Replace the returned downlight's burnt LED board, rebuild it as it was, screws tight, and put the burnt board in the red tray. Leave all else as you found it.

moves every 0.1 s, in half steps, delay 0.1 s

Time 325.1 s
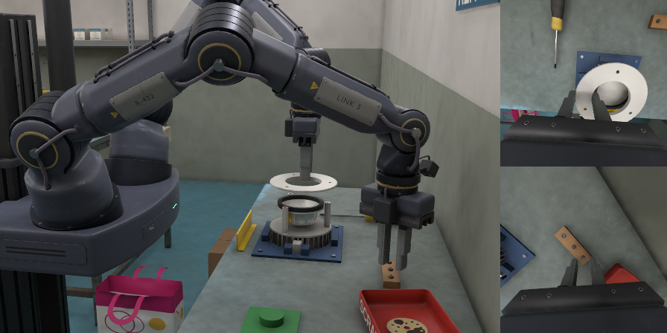C513 R557589457500600500570500428022e487497442 L527568521500600500481500402032e484466570

L495522491
L498510499
L499502502
hold
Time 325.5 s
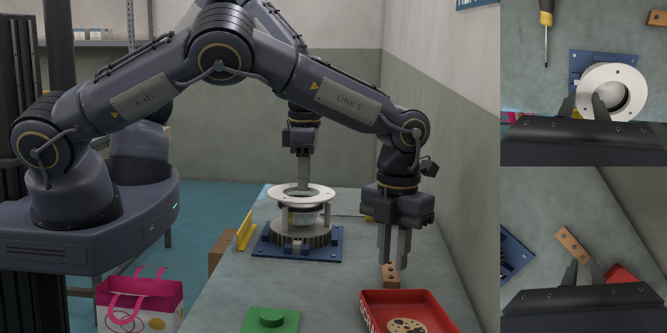C513 R557589457500600500570500428022e487497442 L525573518500600500481500402032e486467567

hold
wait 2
L497502501500498500500
L496506500500496500500
L496508500
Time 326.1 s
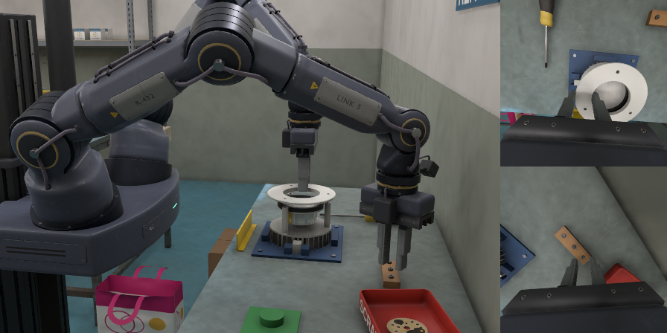C513 R557589457500600500570500428022e487497442 L526573518500600500482500402032e486467567

L498508499
L497508501
L497506501
L497506501
